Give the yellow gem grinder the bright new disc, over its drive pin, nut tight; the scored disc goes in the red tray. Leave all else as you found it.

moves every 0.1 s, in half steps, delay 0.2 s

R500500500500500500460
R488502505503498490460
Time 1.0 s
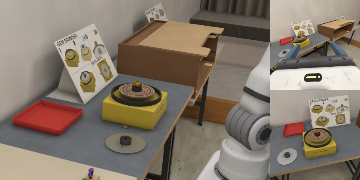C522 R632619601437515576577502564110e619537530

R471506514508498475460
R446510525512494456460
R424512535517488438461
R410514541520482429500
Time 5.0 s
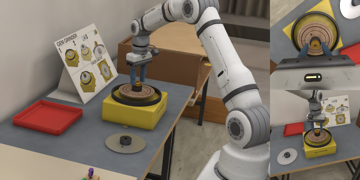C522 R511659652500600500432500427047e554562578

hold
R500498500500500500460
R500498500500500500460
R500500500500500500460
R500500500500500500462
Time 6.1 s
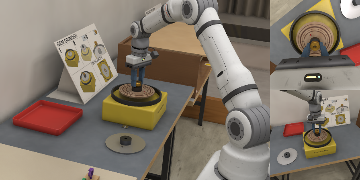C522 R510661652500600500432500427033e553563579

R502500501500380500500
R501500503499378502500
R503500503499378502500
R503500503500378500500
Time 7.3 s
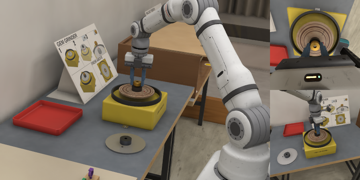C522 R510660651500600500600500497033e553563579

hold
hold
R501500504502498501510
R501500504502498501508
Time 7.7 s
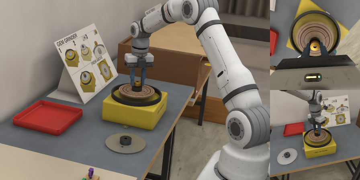C522 R510660651500600499596500529033e553563579

hold
hold
R500500500500508500500
R501498498500550500500
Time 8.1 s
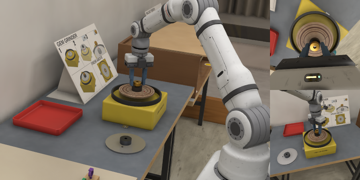C522 R510661652500600500596500530041e553563579

R501500498500596500500
R501500498500620500500
R499500497500624500500
R498498499500626500500
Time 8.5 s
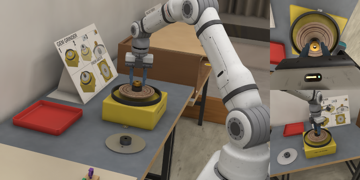C522 R511661652500600500596500474041e554563579

R500498500500626500500
R500500500500624500500
R500500500500624500500
R500500500500624500500
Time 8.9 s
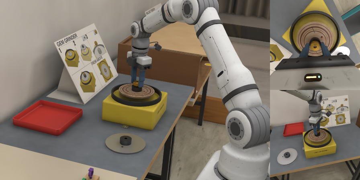C522 R510660652500600500539500408041e554563579

R500500500500626500500
R501500498500626500500
R501500498498624499500
R500498500498624499500
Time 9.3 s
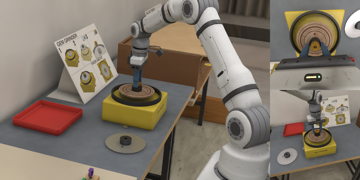C522 R510660652500600500462500407041e554563579

R500500500500626500500
R500500500500626500500
R500498500500624500500
R502498501500624500500
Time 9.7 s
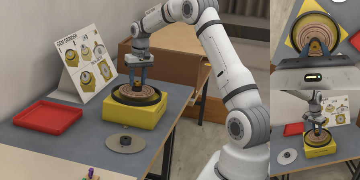C522 R510661652500600500404500472041e553563579

R500500500500624500500
R500500500500626500500
R500500500500626500500
R500500500500624500500
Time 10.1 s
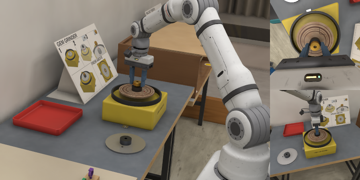C522 R510660652500600500418500557041e553563579

R500498500500624500500
R500500500500624500500
R500500500500626500500
R500500500500626500500
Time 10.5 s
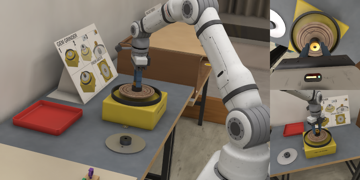C522 R510660652500600500494500600041e553563579

R500498500500616500460
R502500501500574500500
R502500501501530498500
hold
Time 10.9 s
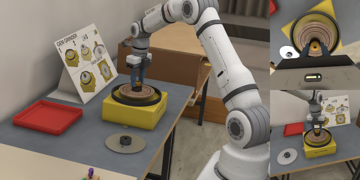C522 R510660652500600500570500571035e553563579

R501500498500492500500
R501500498500450500500
R501500498500404500500
R501500498500378500500
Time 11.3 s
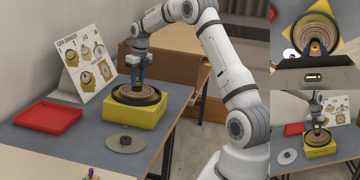C522 R510660652500600500571500571033e553563579

R502500501500374500500
R502500501500374500500
R502500501500376500500
R502500501500376500500
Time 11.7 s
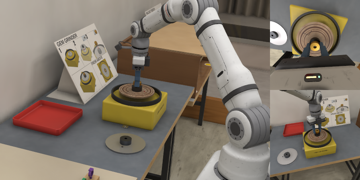C522 R510660652500600500482500598033e553563579

R502500501500374500500
R502500501500374500500
R502500501500374500500
R502500501500376500500
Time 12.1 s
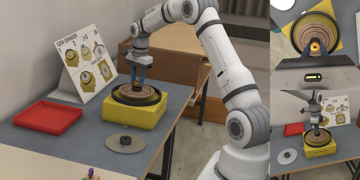C522 R510660651500600500412500547033e553563578

R500500500500376500500
R500500500500374500500
R500500500500374500500
R500500500500376500500
